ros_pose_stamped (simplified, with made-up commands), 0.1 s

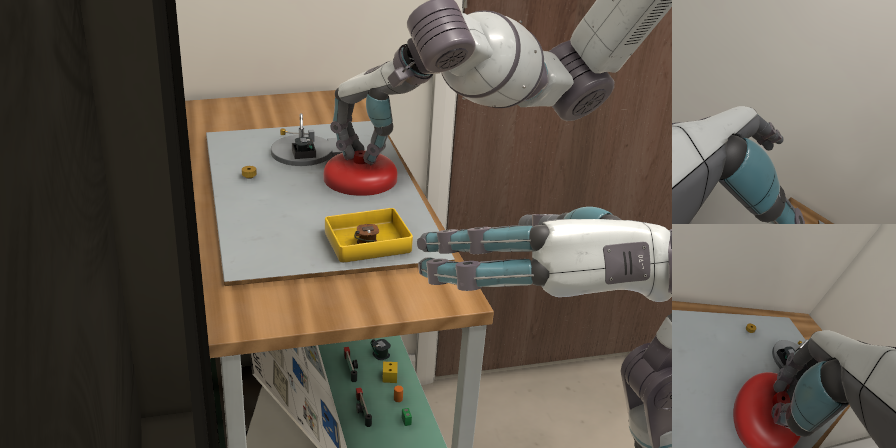R 548 -339 62, 3 -4 -100, 52 -85 5, 14, tips 22 40 152, 33 74 154, 9 74 154. L 627 240 242, 38 -86 -33, -92 -35 -16, 119, tips 21 13 152, 30 -130 154, 6 -130 154. Base. Camera 992 884 684, -27 -82 -51, -95 31 0
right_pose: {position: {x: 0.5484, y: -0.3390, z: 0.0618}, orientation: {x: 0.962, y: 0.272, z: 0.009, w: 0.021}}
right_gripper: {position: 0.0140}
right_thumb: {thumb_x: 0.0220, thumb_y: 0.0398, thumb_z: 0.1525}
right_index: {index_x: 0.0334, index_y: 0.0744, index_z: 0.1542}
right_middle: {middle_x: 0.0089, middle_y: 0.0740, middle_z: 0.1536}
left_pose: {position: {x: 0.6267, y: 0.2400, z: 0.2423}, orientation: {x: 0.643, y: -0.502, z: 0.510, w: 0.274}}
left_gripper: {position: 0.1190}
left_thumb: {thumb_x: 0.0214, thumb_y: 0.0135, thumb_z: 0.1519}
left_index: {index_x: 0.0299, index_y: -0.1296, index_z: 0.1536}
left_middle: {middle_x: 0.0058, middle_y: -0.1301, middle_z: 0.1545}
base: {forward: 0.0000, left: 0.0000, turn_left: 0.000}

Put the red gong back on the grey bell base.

right_pose: {position: {x: 0.5489, y: -0.3396, z: 0.0607}, orientation: {x: 0.962, y: 0.272, z: 0.008, w: 0.022}}
right_gripper: {position: 0.0000}
right_thumb: {thumb_x: 0.0230, thumb_y: 0.0598, thumb_z: 0.1461}
right_index: {index_x: 0.0325, index_y: 0.0653, index_z: 0.1512}
right_middle: {middle_x: 0.0080, middle_y: 0.0659, middle_z: 0.1506}
left_pose: {position: {x: 0.6270, y: 0.2400, z: 0.2425}, orientation: {x: 0.643, y: -0.502, z: 0.510, w: 0.274}}
base: {forward: 0.0000, left: 0.0001, turn_left: 0.000}
